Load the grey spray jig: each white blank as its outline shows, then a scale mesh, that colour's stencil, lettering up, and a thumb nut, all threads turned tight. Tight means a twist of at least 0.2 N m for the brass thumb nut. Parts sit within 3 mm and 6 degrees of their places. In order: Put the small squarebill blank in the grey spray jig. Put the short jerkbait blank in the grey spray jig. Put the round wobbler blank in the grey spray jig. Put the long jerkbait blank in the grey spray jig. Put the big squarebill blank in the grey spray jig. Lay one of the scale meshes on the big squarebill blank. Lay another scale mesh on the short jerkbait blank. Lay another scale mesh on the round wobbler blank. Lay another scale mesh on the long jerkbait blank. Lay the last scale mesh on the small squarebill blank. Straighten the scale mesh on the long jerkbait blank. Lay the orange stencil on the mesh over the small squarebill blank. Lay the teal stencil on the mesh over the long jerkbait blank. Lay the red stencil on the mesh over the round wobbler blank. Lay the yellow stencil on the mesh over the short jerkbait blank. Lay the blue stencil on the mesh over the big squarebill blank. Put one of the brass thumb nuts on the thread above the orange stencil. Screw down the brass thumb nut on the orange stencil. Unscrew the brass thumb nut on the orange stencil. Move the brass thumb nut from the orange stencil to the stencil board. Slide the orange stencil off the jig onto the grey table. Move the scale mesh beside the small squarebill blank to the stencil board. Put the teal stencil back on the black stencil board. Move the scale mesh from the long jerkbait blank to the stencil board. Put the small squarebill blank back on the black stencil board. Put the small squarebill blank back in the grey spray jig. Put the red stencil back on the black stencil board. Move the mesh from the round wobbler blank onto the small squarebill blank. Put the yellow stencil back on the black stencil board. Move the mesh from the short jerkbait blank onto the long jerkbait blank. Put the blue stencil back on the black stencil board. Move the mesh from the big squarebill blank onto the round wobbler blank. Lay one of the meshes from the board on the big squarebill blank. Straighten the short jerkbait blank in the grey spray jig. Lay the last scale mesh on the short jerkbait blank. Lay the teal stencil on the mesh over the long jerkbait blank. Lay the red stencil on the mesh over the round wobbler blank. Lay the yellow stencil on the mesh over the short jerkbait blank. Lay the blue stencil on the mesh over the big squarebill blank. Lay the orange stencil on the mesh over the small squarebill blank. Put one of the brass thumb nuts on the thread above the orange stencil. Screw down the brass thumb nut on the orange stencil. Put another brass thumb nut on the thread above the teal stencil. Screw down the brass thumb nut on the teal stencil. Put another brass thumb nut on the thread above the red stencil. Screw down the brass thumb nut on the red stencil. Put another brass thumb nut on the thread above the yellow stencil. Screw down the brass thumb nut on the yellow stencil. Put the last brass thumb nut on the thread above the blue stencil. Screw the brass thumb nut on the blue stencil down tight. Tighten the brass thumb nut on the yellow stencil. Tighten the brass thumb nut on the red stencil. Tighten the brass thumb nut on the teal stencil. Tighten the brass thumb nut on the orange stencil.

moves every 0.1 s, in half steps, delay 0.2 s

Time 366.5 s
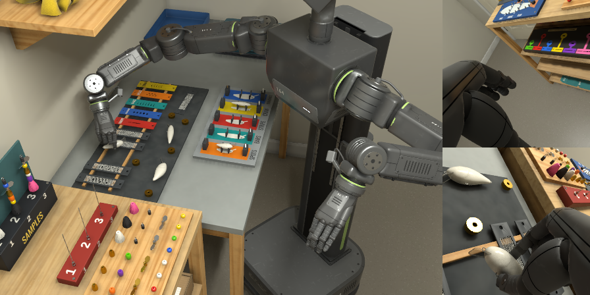C542 R405767553501600497535497406011t513522604i513553606m506537554r492534549l482534544e456705608 L552724423500600500571500570081t513510603i518411604m503410605r489410602l476412586e641699447

hold
R502494501r500501499l500501499 L502496501
R502484501e499486494 L502486501e498484499
R502470501e499470494 L502470501e498468499
R503454500e499454494 L502452501e500450500
R503440500e500444497 L503440502e498442499
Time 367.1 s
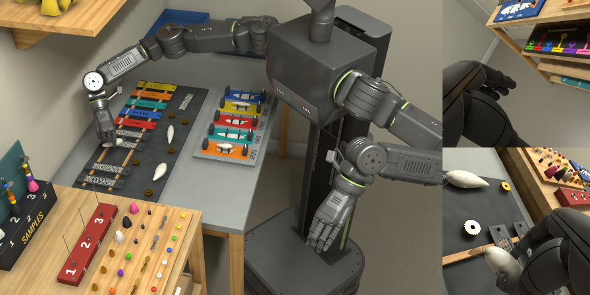C542 R405765553502600497535496406011t513522604i513553606m506538553r492535547l482535543e456703608 L552722423500600500571500570081t513510603i518411604m503410605r489410602l476412586e641697447

R502428501e498438499 L503428502e496438495
R502432501e498440499 L502434501e495440496
R502438501e500444497 L502438501e497442498
R502442501e500444497 L502442501e498442499
R503444502e500446497 L502444501e498442499
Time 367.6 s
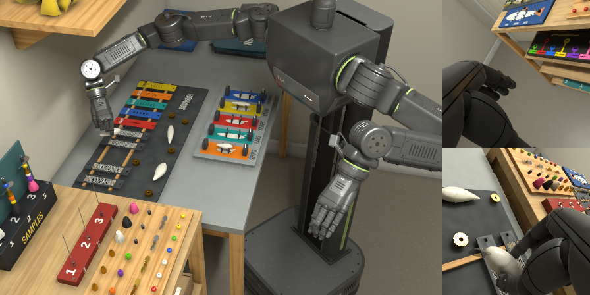C542 R405752553502600497535496406011t513522604i513553606m506538553r492535547l482535543e456690608 L552709423500600500571500570081t513510603i518411604m503410605r489410602l476412586e641685447

R503442502e500444497 L502444501e498442499
R503444502e498444496 L503442502e498442499
R502448501e498446493 L503448502e500444500
R502462501e499456492 L502462501e502450501
R502478501 L502480501
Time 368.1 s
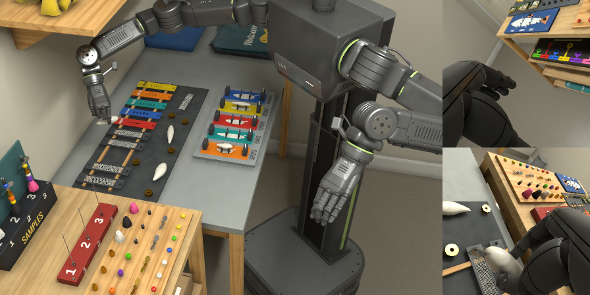C542 R405740553502600497535496406011t513522604i513553606m506538553r492535547l482535543e456678609 L552697423500600500571500570081t513510603i518411604m503410605r489410602l476412586e641673447

hold
hold
hold
B500500501
B500500511
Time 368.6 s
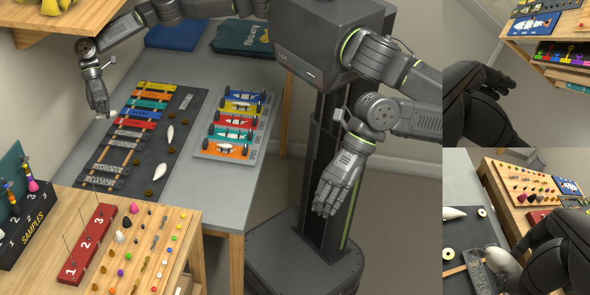C542 R405736553502600497535496406011t513522604i513553606m506538553r492535547l482535543e456675608 L552694423500600500571500570081t513510603i518411604m503410605r489410602l476412586e642669448

B500501528
B500501544
B499501550
B499501546
B500501532
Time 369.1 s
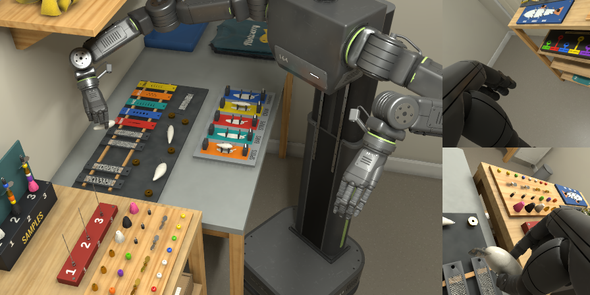C542 R406736533502600497546496411011t513522604i513553606m506538553r492535547l482535543e451675594 L568694421500600500562500578081t513510603i518411604m503410605r489410602l476412586e654669456

hold
hold
hold
hold
hold
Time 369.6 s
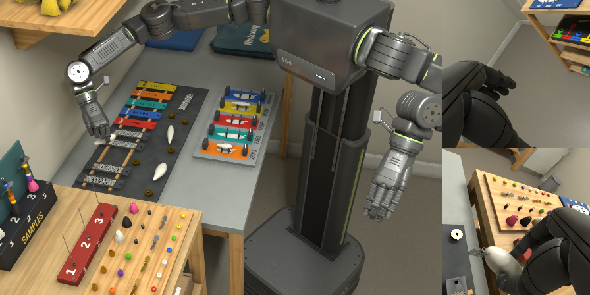C542 R408736523502600497551496414011t513522604i513553606m506538553r492535547l482535543e450675586 L576693421500600500558500581081t513510603i518411604m503410605r489410602l476412586e660669460

hold
hold
Rt502512497r500501499
hold
hold
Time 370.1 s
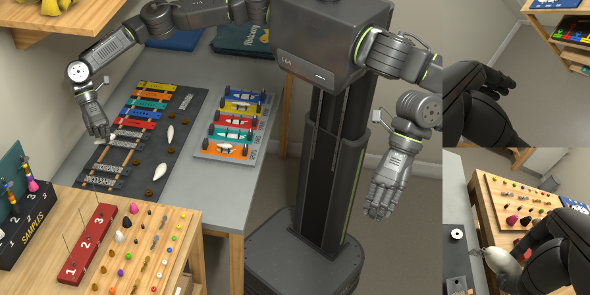C542 R408736523502600497551497414011t513522604i513553606m506538553r492535547l482535543e450675587 L576694421500600500558500581081t513510603i518411604m503410605r489410602l476412586e660669460

hold
hold
B501505496
B503517486
B506530475
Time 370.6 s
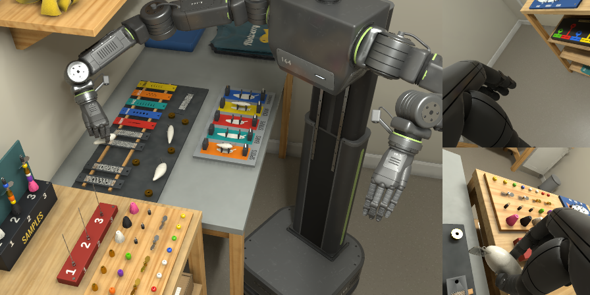C542 R408736524502600497550496414011t514522604i513553606m506538553r492536547l482535543e450675587 L575693421500600500558500581081t513510603i518411604m503410605r489410602l476412586e660669459

B508536471
B507532475
B504519485
hold
hold
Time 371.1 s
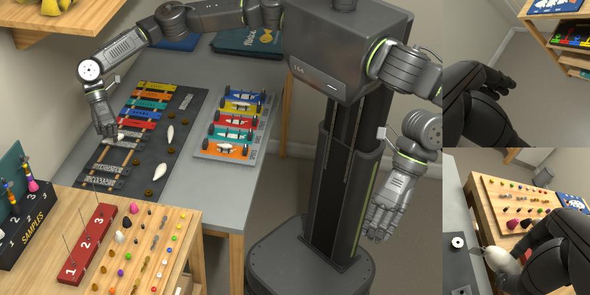C542 R416735522502600498543497410011t514522604i513553606m506538553r492536547l482535543e461675584 L573695405500600501565499576081t513510603i518411604m503410605r489410602l476412586e659669439

hold
hold
hold
hold
hold
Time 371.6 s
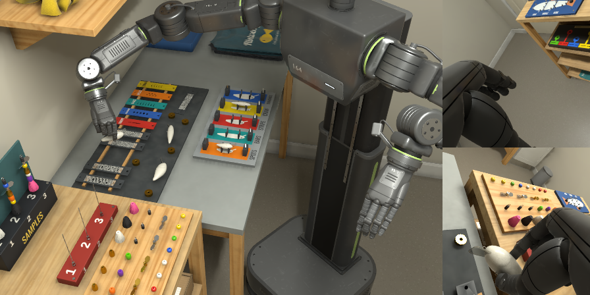C542 R414736526502600497543496410011t514522604i513553606m506538553r492536547l482535543e461675584 L571693409500600500565500576081t513510603i518411604m503410605r489410602l476412586e659669440

hold
hold
hold
hold
hold
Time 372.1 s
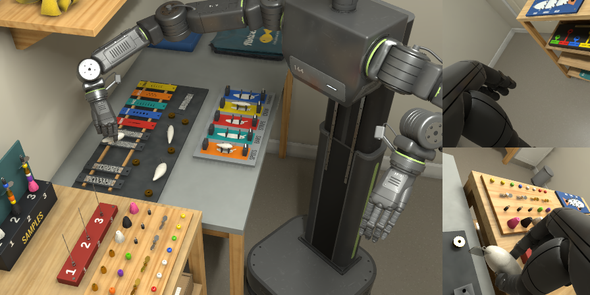C542 R414736525502600497543496410011t514522604i513553606m506538553r492536547l482535543e461675584 L572693408500600500565500576081t513510603i518411604m503410605r489410602l476412586e659669439

R503500500 L503502500
R502510501e500512497 L502510501e498510499
R500528503e500530497 L502528504e498528499
R500544503e500548497 L502544504e498548499
R502554501e500558497 L502556501e498554499
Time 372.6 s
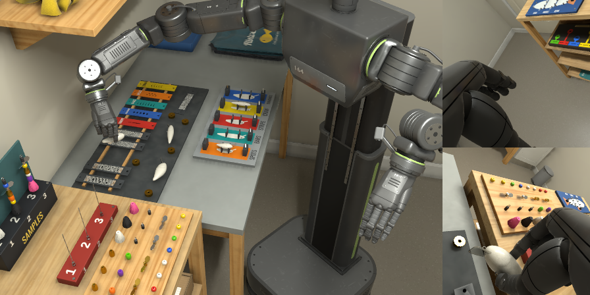C542 R414738525502600497543497410011t514522604i513553606m506538553r492536547l482535543e461677584 L572695408500600500565500576081t513510603i518411604m503410605r489410602l476412586e659671439

R503556500e500558497 L502556501e498556499
R503548500e500550497 L502548501e497550498
R503530502e500534497 L502530501e496534495
hold
hold
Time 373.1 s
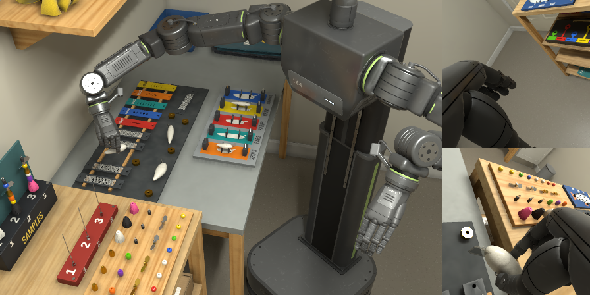C542 R414749525502600497543496410011t514522604i513553606m506538553r492536547l482535543e461688584 L572706408500600500565500576081t513510603i518411604m503410605r489410602l476412586e659682439

hold
hold
hold
R502506501t500512497e500508497 L502506501e500504500
R502518501e500522497 L503520502e500518500
R502534501e500536497 L503534502e498534499
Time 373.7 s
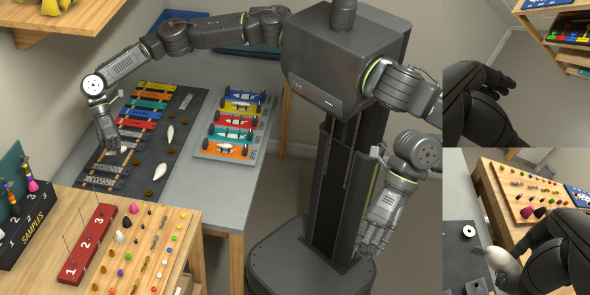C542 R414750525502600497543496410011t514522604i513553606m506538553r492536547l482535543e461688584 L572707408500600500565500576081t513510603i518411604m503410605r489410602l476412586e659683439

R502540501e500542497 L502540501e498542499
R502534501e500536497 L502534501e497536498
L502520501
hold
hold
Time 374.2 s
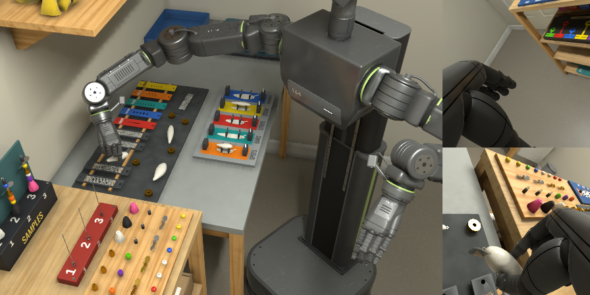C542 R414757525502600497543496410011t513522604i513553606m506538553r492536547l482535543e461695584 L572714408500600500565500576081t513510603i518411604m503410605r489410602l476412586e659690439

hold
hold
R502488501
R503478502
R507476508
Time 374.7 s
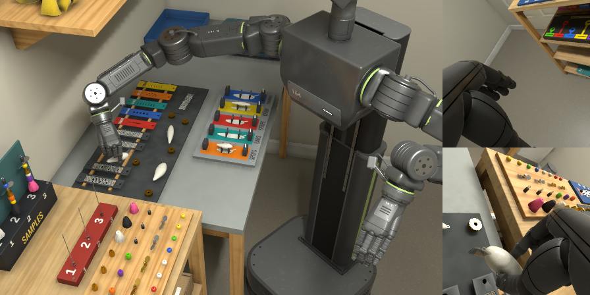C542 R414756525502600497543496410011t513522604i513553606m506538553r492536547l482535543e461695584 L572714408500600500565500576081t513510603i518411604m503410605r489410602l476412586e659690439

R514484515500502500500
R532494534500504500500
R550502557500508500500
R574508582500514500500
R589510598500518500500
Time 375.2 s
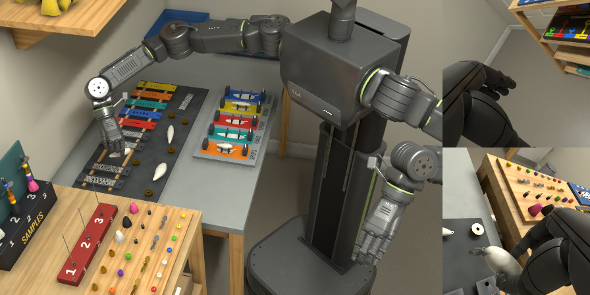C542 R419754530502600497541497409011t513522604i513553606m506538553r492536547l482535543e463693594 L572714408500600500565500576081t513510603i518411604m503410605r489410602l476412586e659690439

R602510605502522501500
R608510607502524501500
R610510603502526501500
R613512600502528501500
R615512597500528500500e603452596
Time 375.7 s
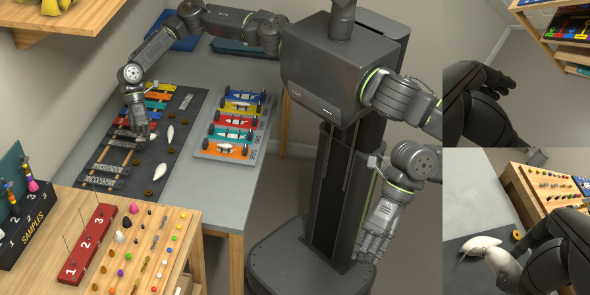C542 R439756551499600498526499403011t513522604i513553606m506538553r492536547l482535543e478687623 L572714408500600500565500576081t513510603i518411604m503410605r489410602l476412586e659690439

R617512594500530500500e610452583
R619512588502530501500e614452571
R622512584502530501500
R625512580503530500500
R628512576503528500500
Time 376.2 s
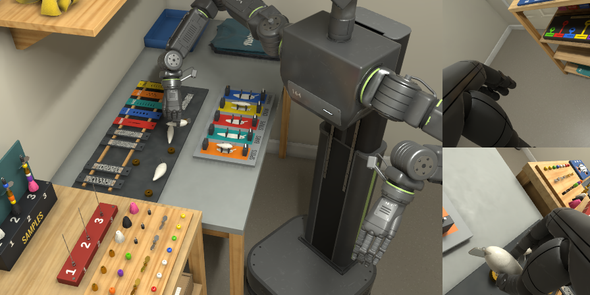C542 R463759571497600500504500400011t513522604i513553606m506538553r492536547l482535543e502676641 L572714408500600500565500576081t513510603i518411604m503410605r489410602l476412586e659690439

R630512573503528500500
R631512571503526500500
R633512568501524498500
R629514565501520498500
R611522552501516498500e616486498
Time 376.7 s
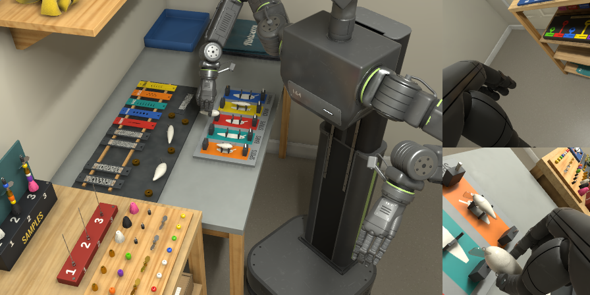C542 R490762588497600502483501401011t513522604i513553606m506538553r492536547l482535543e528664647 L572714408500600500565500576081t513510603i518411604m503410605r489410602l476412586e659690439

R586532538501512498500e572496496
R552536523e520502500
R525536513e490510503
R507526508
R500514503
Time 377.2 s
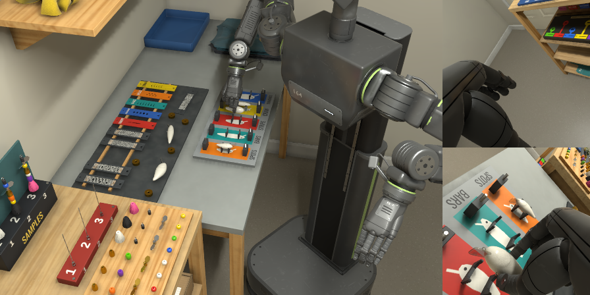C542 R507768595497600503475502403011t513522604i513553606m506538553r492536547l482535543e543664647 L572714408500600500565500576081t513510603i518411604m503410605r489410602l476412586e659690439

hold
hold
hold
hold
hold
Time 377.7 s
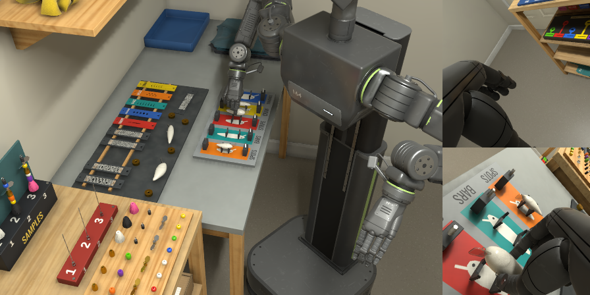C542 R508769596497600503475502403011t513522604i513553606m506538553r492536547l482535543e541665647 L572714408500600500565500576081t513510603i518411604m503410605r489410602l476412586e659690439

hold
R497500500
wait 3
R498506503500496503500
R495512504500494503500
R496518502500494503500
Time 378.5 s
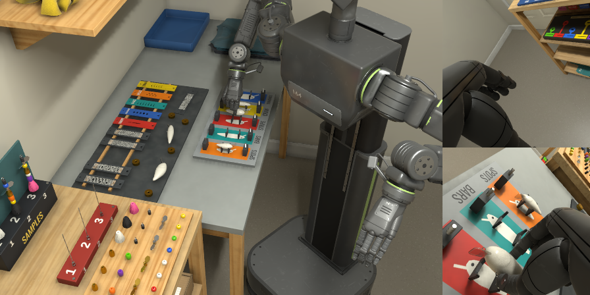C542 R507770596497600503475502403011t513522604i513553606m506538553r492536547l482535543e541665648 L572714408500600500565500576081t513510603i518411604m503410605r489410602l476412586e659690439

R499524502
R499528502
R499528502
R500524500
R500518500
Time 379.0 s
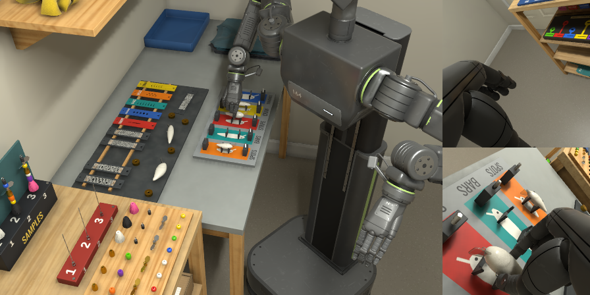C542 R507774596496600503478502402011t513522604i513553606m506538553r492536547l482535543e539670649 L572714408500600500565500576081t513510603i518411604m503410605r489410602l476412586e659690439

hold
R500504500t501509498i501492498
R500502500500500497500t500503499i500497499
Rt500499500i500501500
Rt500499500i500501500
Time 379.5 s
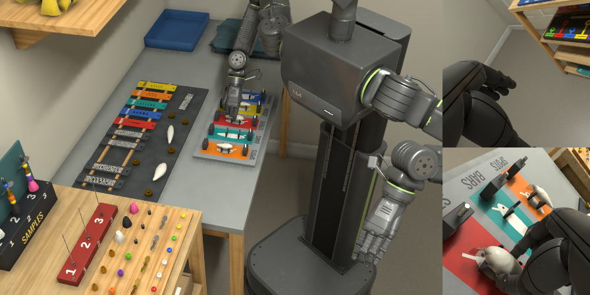C542 R507777596496600503478502402012t513522604i513553606m506538553r492536547l482535543e538672649 L572714408500600500565500576081t513510603i518411604m503410605r489410602l476412586e659690439

Rt500498500i500502500
Rt500498500i500502500
Rt500494500i500507500m500500501r500499501l500499501
R500500500t500494500i500508500m500499505l500500502
Rt500497500m500498506r500500504l500499503
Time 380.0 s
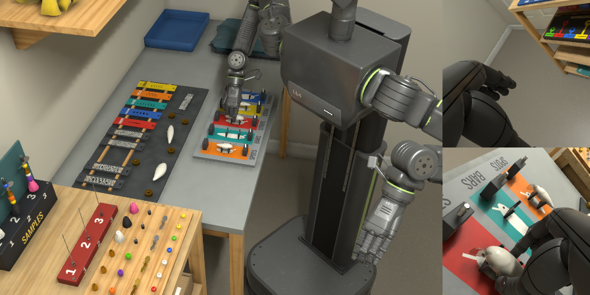C542 R507777596497600503478502402017t513518604i513557606m506538553r492536547l482535543e538672649 L572714408500600500565500576081t513510603i518411604m503410605r489410602l476412586e659690439

Rm500499506r500499503l501498504
Rm499500505r500499506l501498504
R500496500l500500503
R500490500r500499504l500500502
R500484500m500500501r500500502
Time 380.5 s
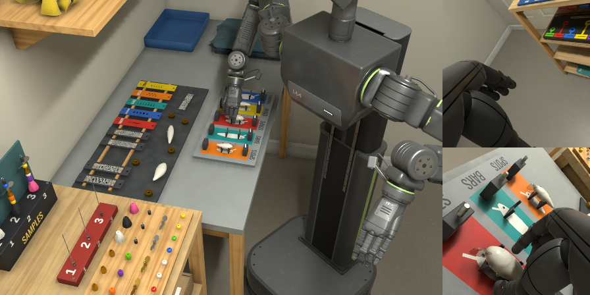C542 R507777596497600503478502402023t513515604i513564606m505537561r492534553l482533548e538672649 L572714408500600500565500576081t513510603i518411604m503410605r489410602l476412586e659690439

R500480500l501499501
R500482500
Rl500500501
hold
hold
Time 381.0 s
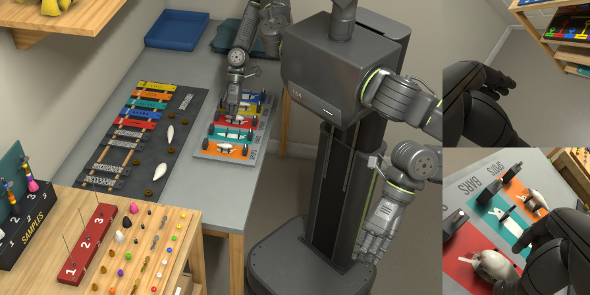C542 R507774596497600503478502402023t513515604i513564606m505537562r492534555l482533550e539669648 L572714408500600500565500576081t513510603i518411604m503410605r489410602l476412586e659690439

hold
R500496500e497494500 L500494500e500492500
R500482500e497482500 L500482500e500480500
R500464500e497464500 L500464500e500462500
R500448500e500448500 L499448502e500450500
R500438500e503440500 L499438502e498442499
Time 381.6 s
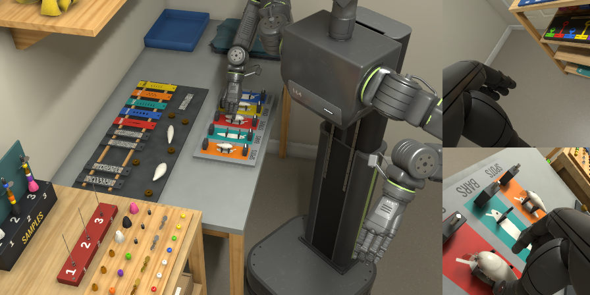C542 R507771596497600503478502402023t513515604i513564606m505537562r492534555l482533550e539666648 L572711408500600500565500576081t513510603i518411604m503410605r489410602l476412586e659687439

R500436500e504438498 L500436500e498440499
R500442500e501444498 L500442500e500444500
R500458500e494456501 L500458500e502450501
L500476500
R499492502
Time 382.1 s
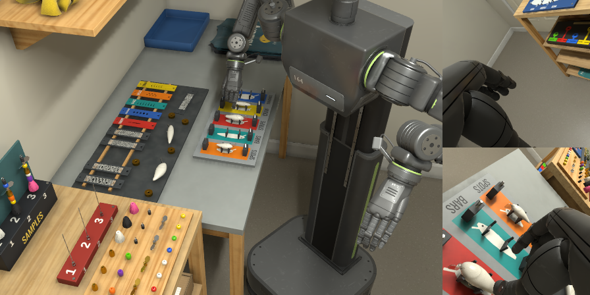C542 R507758596497600503478502402023t513515604i513564606m505537562r492534555l482533550e539653648 L572699408500600500565500576081t513510603i518411604m503410605r489410602l476412586e659675439

hold
hold
hold
R500486500t500501500i500497499
R500478500i500499500
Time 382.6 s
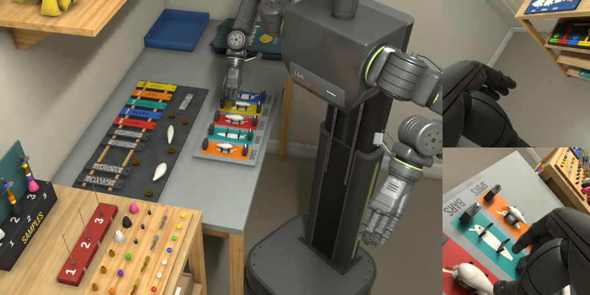C542 R507757596497600503478502402023t513515604i513564606m505537562r492534555l482533550e539652648 L572698408500600500565500576081t513510603i518411604m503410605r489410602l476412586e659674439

R494478501500498500500
R486486502500494500500
R466496505500484500500
R450504508498472499500
R431508509498456499500
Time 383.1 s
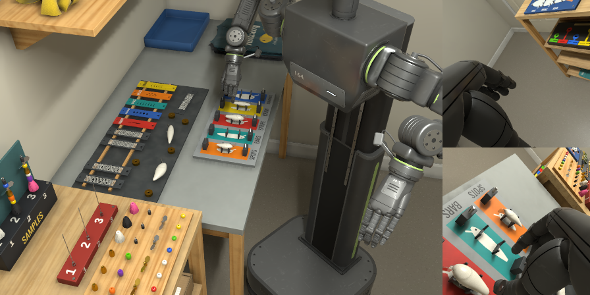C542 R504754597497600503482502402022t513516604i513563606m505537562r492534555l482533550e539650648 L572698408500600500565500576081t513510603i518411604m503410605r489410602l476412586e659674439

R420510508498446499500
R416512506498438499500
R419512502498434499500
R421510499498432499500
R425508494498432499500
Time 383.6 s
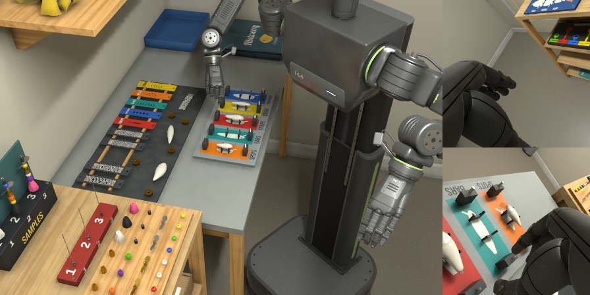C542 R489757598497600500521501402022t513516604i513563606m505537562r492534555l482533550e525660649 L572698408500600500565500576081t513510603i518411604m503410605r489410602l476412586e659674439

R427508491498430499500
R431510486498430499500
R431510482501430498500
R434510479501430498500
R435510474501430498500
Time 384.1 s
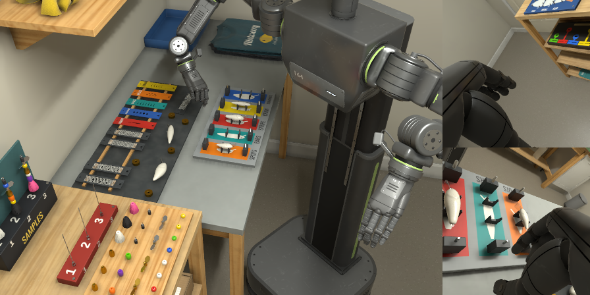C542 R473759596500600498567499426022t513516604i513563606m505537562r492534555l482533550e502667642 L572698408500600500565500576081t513510603i518411604m503410605r489410602l476412586e659674439

R435510470501432498500
R436514465501432498500
R436516463501432498500
R435524460501434498500e412518400
R436530458501436498500
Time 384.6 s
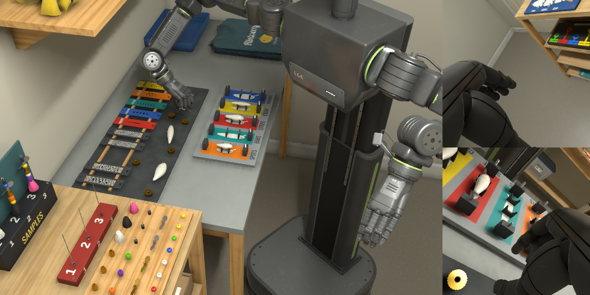C542 R459762589502600498595497469022t513516604i513563606m505537562r492534555l482533550e481672626 L572698408500600500565500576081t513510603i518411604m503410605r489410602l476412586e659674439

R447540464500444500500
R460546473502456501500
R477546483502472501500
R490538493
R498524499499494502500
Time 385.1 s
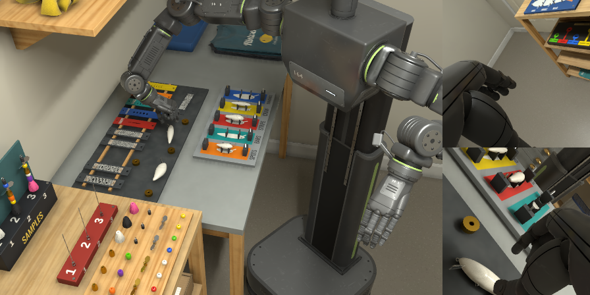C542 R448770582504600500600496506022t513516604i513563606m505537562r492534555l482533550e468678606 L572698408500600500565500576081t513510603i518411604m503410605r489410602l476412586e659673439

hold
hold
hold
hold
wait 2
R503498502
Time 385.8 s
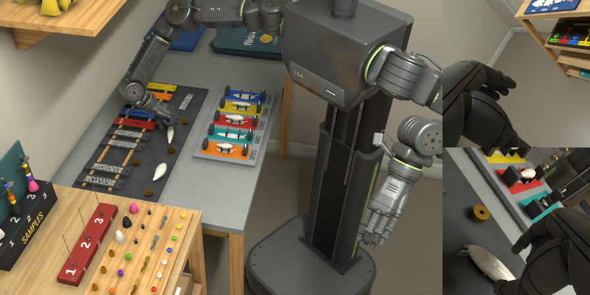C542 R448774581504600500600496509022t513516604i513563606m505537562r492534555l482533550e467679604 L572698408500600500565500576081t513510603i518411604m503410605r489410602l476412586e659673439

hold
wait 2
R507502500501502498500
R512506501501506498500
R510512503
R506518502
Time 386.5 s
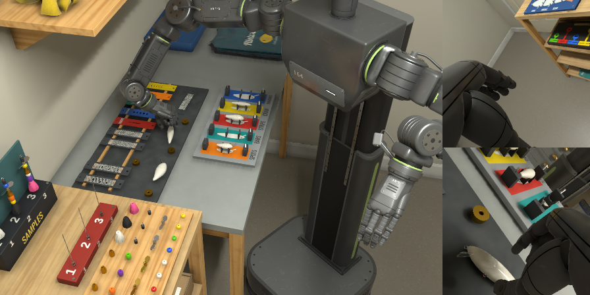C542 R448774582504600500600496508022t513516604i513563606m505537562r492534555l482533550e467680604 L572698408500600500565500576081t513510603i518411604m503410605r489410602l476412586e659673439

R503524502
R502528501
R503526500
R502522501t500502500i500496500
R502512501502500501500t500505500i500494500
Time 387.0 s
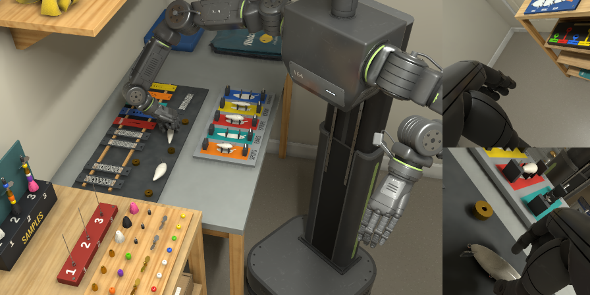C542 R449779582504600500600496506022t513516604i513563606m505537562r492534555l482533550e467683602 L572698408500600500565500576081t513510603i518411604m503410605r489410602l476412586e659673439

Ri500493500
R502500501502500501500t500504500i500493500
Rt500504500i500493500
Rt499504500i500493500
Rt499502500
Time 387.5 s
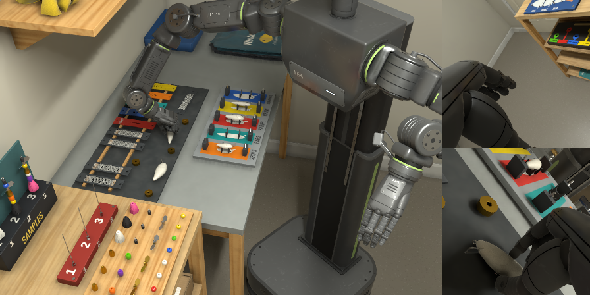C542 R449781582504600501600496506012t513521605i513554606m505537562r492534555l482533550e467684601 L572698408500600500565500576081t513510603i518411604m503410605r489410602l476412586e659673439

Rt500504499i501494498
Rt501509497i502490496m500500498r500500498l500500498
Rt502513496i502487495m500500497l501500498
Ri502489496r500500497
R502492501t502514497i502488496m500500497l501500498
